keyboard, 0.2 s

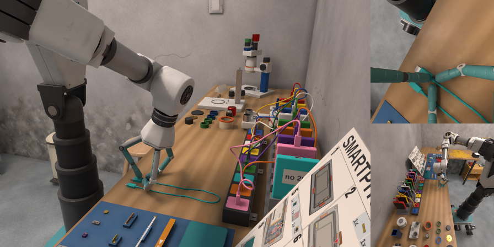R -123 422 638, -33 94 9, 90 34 -26, 12, tips 0 -12 168, 11 7 167, -10 6 168. Base. Camera 409, 0 36 93, 100 1 0

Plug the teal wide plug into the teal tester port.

> a1 f6 w1
